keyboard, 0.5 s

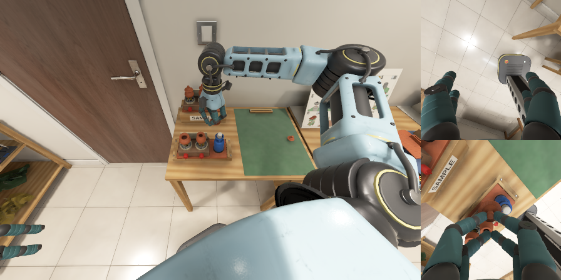R 7 387 393, 1 100 0, 70 0 -71, 7, tips 18 -13 131, 19 11 131, -19 7 129, -19 -7 129. L -404 335 -19, 0 100 0, 88 0 47, 112, tips 19 66 131, 19 -66 131, -19 -66 131, -19 66 131. Base. Head -28 53. Camera 593, 0 80 61, 100 0 0

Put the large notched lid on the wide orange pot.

R> a98 f3 s32 x7 L> a1
